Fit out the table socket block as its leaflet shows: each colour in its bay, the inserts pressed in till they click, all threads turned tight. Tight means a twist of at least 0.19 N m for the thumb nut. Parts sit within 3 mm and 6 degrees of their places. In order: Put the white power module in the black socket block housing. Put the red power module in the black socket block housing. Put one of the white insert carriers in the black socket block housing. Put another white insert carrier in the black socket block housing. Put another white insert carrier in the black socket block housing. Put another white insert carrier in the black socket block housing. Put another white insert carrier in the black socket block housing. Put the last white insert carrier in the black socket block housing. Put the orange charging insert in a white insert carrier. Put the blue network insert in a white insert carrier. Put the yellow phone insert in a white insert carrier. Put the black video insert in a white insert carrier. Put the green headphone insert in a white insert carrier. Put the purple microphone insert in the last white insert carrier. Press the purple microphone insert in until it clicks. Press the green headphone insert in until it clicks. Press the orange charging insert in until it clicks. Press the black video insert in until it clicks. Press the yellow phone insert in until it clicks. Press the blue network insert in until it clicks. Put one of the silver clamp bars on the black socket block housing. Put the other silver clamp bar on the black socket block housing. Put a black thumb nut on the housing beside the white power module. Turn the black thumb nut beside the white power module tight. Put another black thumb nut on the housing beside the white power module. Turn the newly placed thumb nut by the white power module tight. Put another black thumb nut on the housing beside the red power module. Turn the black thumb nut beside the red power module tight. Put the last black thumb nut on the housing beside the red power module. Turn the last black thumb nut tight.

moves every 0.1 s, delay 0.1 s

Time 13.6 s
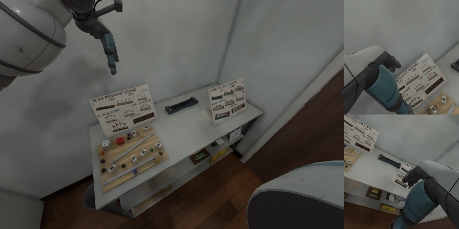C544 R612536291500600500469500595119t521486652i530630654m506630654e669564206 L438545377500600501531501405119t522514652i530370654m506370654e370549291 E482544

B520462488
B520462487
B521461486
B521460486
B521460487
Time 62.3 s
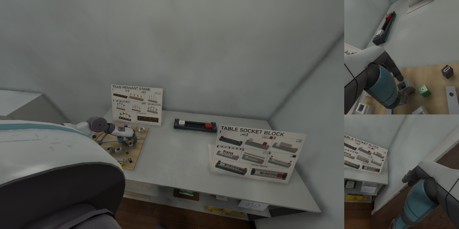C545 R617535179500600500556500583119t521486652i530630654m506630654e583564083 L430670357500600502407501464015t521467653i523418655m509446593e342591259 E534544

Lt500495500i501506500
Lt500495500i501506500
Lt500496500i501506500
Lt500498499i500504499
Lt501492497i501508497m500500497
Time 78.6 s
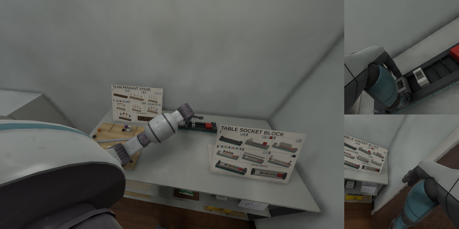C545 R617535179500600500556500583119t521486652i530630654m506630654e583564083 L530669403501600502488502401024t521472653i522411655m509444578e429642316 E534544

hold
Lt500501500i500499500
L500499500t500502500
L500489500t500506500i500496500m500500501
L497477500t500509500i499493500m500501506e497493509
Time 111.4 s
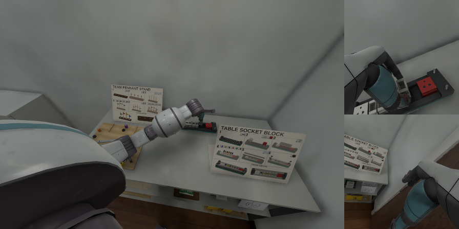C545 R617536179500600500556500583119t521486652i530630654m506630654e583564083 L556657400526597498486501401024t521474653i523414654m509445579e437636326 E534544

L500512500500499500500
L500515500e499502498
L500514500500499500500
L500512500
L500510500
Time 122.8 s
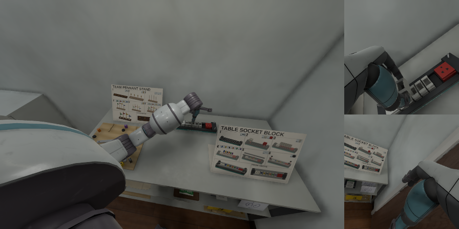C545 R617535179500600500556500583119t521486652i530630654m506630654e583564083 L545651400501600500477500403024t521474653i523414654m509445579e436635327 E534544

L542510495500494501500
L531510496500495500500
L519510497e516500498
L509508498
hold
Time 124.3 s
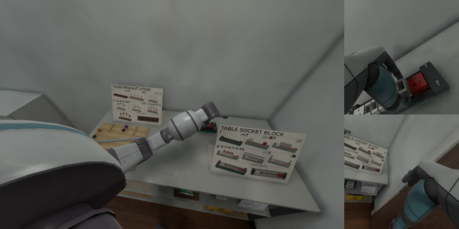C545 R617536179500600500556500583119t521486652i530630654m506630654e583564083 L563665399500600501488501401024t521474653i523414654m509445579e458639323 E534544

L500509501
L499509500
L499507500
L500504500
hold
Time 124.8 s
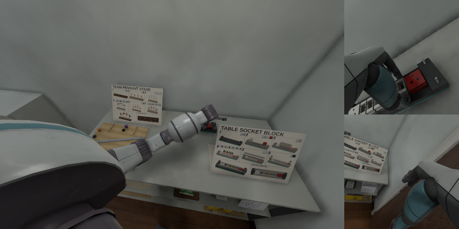C545 R617536179500600500556500583119t521486652i530630654m506630654e583564083 L563669399500600501488501401024t521474653i523414654m509445579e457640322 E534544

L500500500
hold
Lt502490498i501510498m500500499
L500500500500499500500t500496500i500503500m500500499
Lt500501500i500499500m500500501
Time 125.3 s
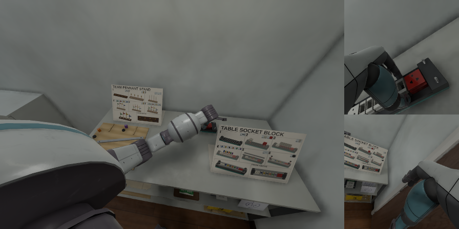C545 R617536179500600500556500583119t521486652i530630654m506630654e583564083 L563669399500600501488501401025t522474653i522413655m509445579e457640322 E534544

Lm500500501
Lt500501500
Li500499500
L500498500t500503500i500497500
L500491500t500507500i499492500m500501504
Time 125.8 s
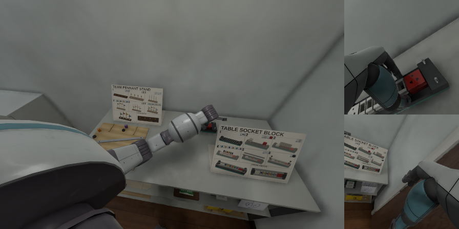C545 R617536179500600500556500583119t521486652i530630654m506630654e583564083 L563669399500600501489501401028t521476653i522411655m509445580e457640322 E534544

L500483500t500506500i499492500m500500507
L500477500t500503500m500501509
L500476500500501500500m499500507e501493509
L500481500m499500505
L500487500m500500503
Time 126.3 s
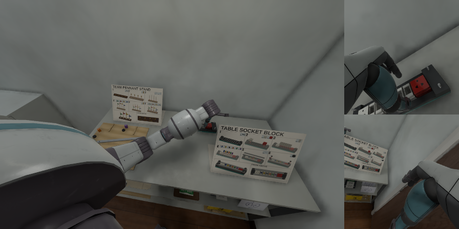C545 R617536179500600500556500583119t521486652i530630654m506630654e583564083 L563658399500600501488501401037t521482653i521403655m508446590e458638326 E534544

L501495500m500500502
L501498501
L500500500m500500501
hold
hold
Le493491512
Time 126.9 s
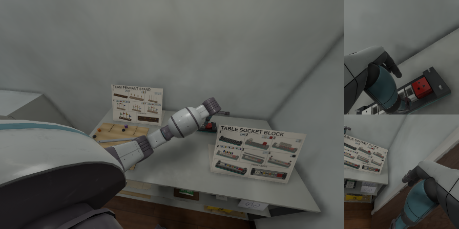C545 R617536179500600500556500583119t521486652i530630654m506630654e583564083 L563656399500600501488501401037t521482653i521403655m508446593e458637326 E534544

Le486482523
Le484478526
Le485477525
Le486476524
Le489478521
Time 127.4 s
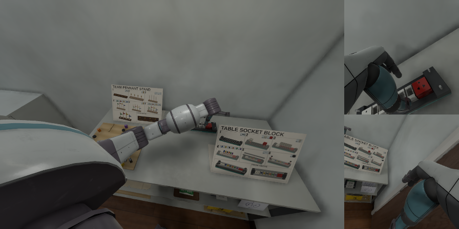C545 R617535179500600500556500583119t521486652i530630654m506630654e583564083 L563656399500600501488501401037t521482653i521403655m508446593e452629336 E534544

hold
hold
hold
hold
L491494503500498500500t500496500i500503500
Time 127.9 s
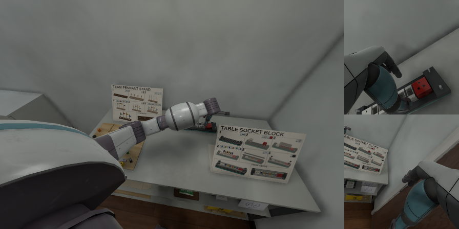C545 R617536179500600500556500583119t521486652i530630654m506630654e583564083 L563656399500600501488501401037t521482653i521403655m508446593e449623341 E534544

L480488507500497499500t500493500i500507500
L466480511500496499500t500490500i501510500e472491505
L456475513499494499500t500489500i501511500e465488506
L449472514499493498500t500501500i500501500e461487505
L446472514499493498500t501496499i501505499m500500499e458487502
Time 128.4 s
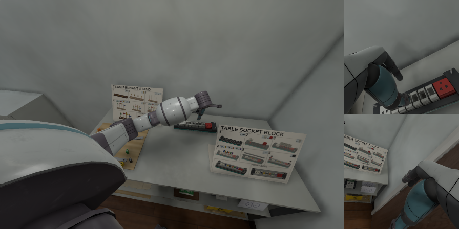C545 R617536179500600500556500583119t521486652i530630654m506630654e583564083 L544645404503600501497501400021t521471653i522414655m509446593e434619343 E534544

L446469515500493499500t500499500i500502500m500499500e459485502
L446468514500492499500t500496500i500504500e460483501
L446470513499492499500t500497500m500500501e460482499
L445469513500493498500i500502500e460480498
L445469511500493499500t500493499i501507499m500500497e459479497
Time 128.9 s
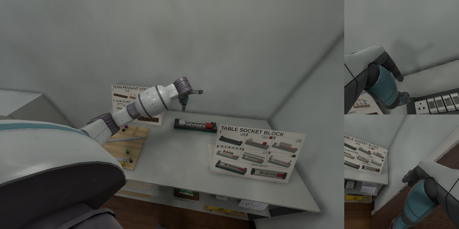C545 R617536179500600500556500583119t521486652i530630654m506630654e583564083 L514628412507600502511501401016t522468653i523417655m509446593e411610343 E534544

L445470509500492499500t499499500i500501500m499500500e460478496
L445468509500492498500t500498500i500502500m500501500
L444472508500492499500t500502501i500497501m500500502
L441482506500492499500
L440493504500492498500
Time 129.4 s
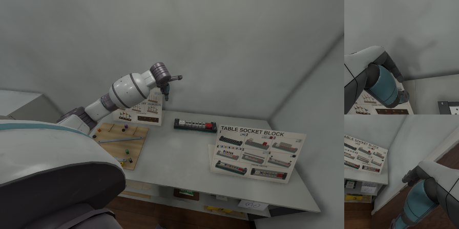C545 R617536179500600500556500583119t521486652i530630654m506630654e583564083 L484614416510599504525501403014t522466653i523418655m508446593e387597337 E534544

L445503502500492498500
L453509500500493499500e460474478
L458513499500494500500e461464480
L463512499500495500500e467465482
L467511498501495499500e477488479
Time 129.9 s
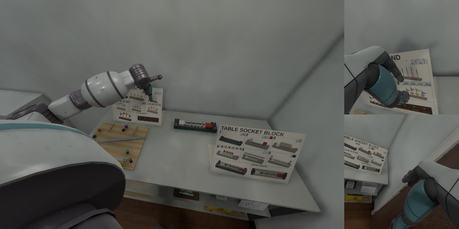C545 R617536179500600500556500583119t521486652i530630654m506630654e583564083 L458618416512599506537501407014t521467653i523418655m508446593e365581325 E534544

L468512497501495499500e487518474
L464514496500495499500e496544466
L457516494500494499500e497549459
L450519492501493499500e493537456
L446520490501492499500e489527453
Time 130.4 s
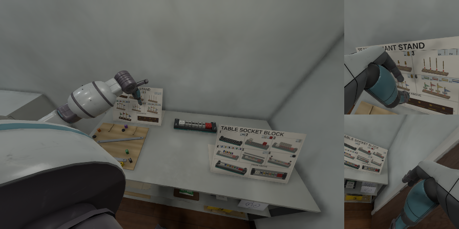C545 R617535179500600500556500583119t521486652i530630654m506630654e583564083 L437626413514599508547500412014t522467653i523418655m508446593e360598305 E534544

L443521487501492499500e490523451
L442523485501491500500e492522450
L442523484501491500500e494520451
L443522483502492499500e496517451
L443522481502492499500e498515452
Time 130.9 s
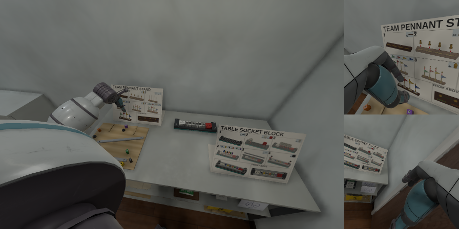C545 R617536179500600500556500583119t521486652i530630654m506630654e583564083 L405638406516598512560500420014t522467653i523418655m508446593e356609278 E534544

L444521480502492499500e500513454
L444522479501492499500e501511457
L445522479501491499500e502509459
L446522479502492500500e503507461
L450523480502493500500e504506465
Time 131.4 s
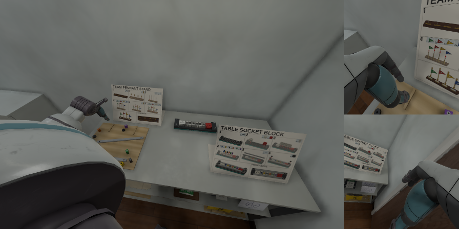C545 R617536179500600500556500583119t521486652i530630654m506630654e583564083 L375650395516597517571501430014t522467653i523418655m508446593e356615255 E534544

L457525481501493500500e505506472
L468525486501495500500
L478524491501497500500
L488519495
L496513498500499500500
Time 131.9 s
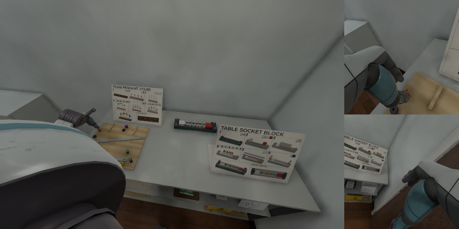C545 R617536180500600500556500583119t521486652i530630654m506630654e583564083 L359663388516597520576501435014t522467653i523418655m508446593e359618244 E534544

L500507500
hold
hold
L500501500
L501505501
L501510502
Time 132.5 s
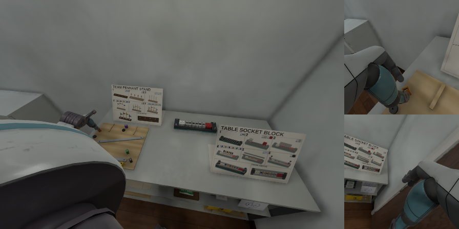C545 R617536180500600500556500583119t521486652i530630654m506630654e583564083 L359665388516597520577501436014t522467653i523418655m508446593e360619244 E534544

L501513502500500501500
L500514501
L500511500
L500507499e500500498
L500503499
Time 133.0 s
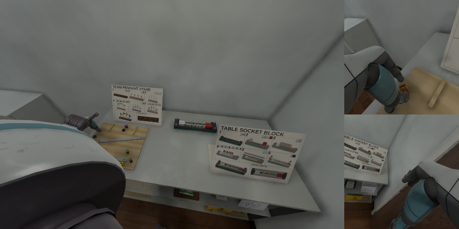C545 R617536180500600500556500583119t521486652i530630654m506630654e583564083 L359671389515597520576501436014t522467653i523418655m508446593e362621244 E534544

hold
hold
Lt500495500i500504500
Lt500494500i500506500
Lt500494500i500506500
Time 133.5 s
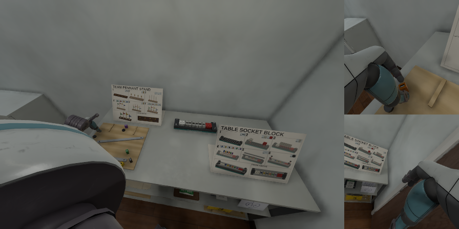C545 R617536179500600500556500583119t521486652i530630654m506630654e583564083 L359671389515597520577501436009t522463654i523421655m508446593e361621244 E534544

Lt500495500i501506500
Lt500495500i501506500
Lt500495500i501506500
Lt500497499i500503499
Lt500492497i501508497m500500497
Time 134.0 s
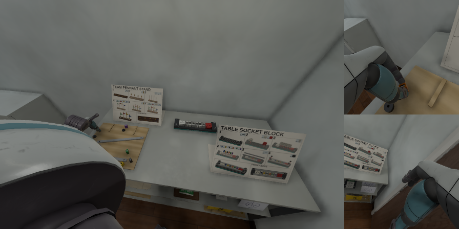C545 R617536179500600500556500583119t521486652i530630654m506630654e583564083 L359671389515597520577501436002t522458654i524427656m508446593e361621244 E534544

Lt501487495i502513495m500501496
Lt501486495i502514495m500501496
L500495500t502486496m500500496
L500484500i502514495m500500496
L506471501500502500500m500500496
